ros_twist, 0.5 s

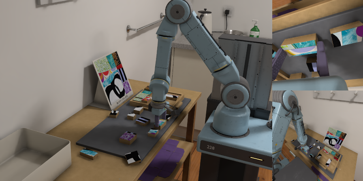R 122 -309 41, 0 0 -100, 100 -6 0, 66. Camera 1424 166 757, -85 -38 -37, -42 91 3

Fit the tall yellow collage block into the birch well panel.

twist: {linear: {x: -0.018, y: -0.007, z: 0.098}, angular: {x: 0.00, y: 0.00, z: -0.32}}
gripper: {position: 0.057}
